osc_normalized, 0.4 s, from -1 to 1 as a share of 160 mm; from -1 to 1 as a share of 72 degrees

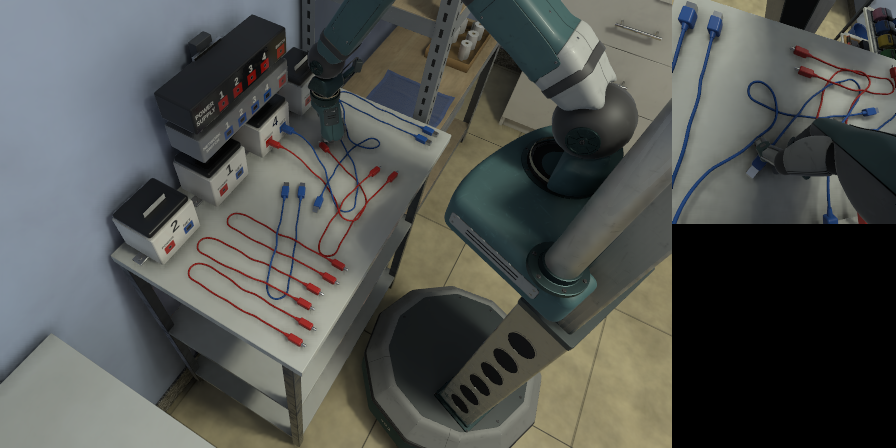R 550 130 12, 57 -18 -80, -76 24 -60, 0, tips 60 52 111, 20 45 119, 5 40 64. Base. Camera -109 656 841, 42 -38 -82, -61 -79 5

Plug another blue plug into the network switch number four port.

[-0.002, -0.008, -0.021, 0.000, 0.000, 0.000, 1.00, -0.005, 0.036, -0.013, 0.000, 0.000, 0.000, 0.000, 0.000, 0.000, 0.000, 0.000, 0.000]
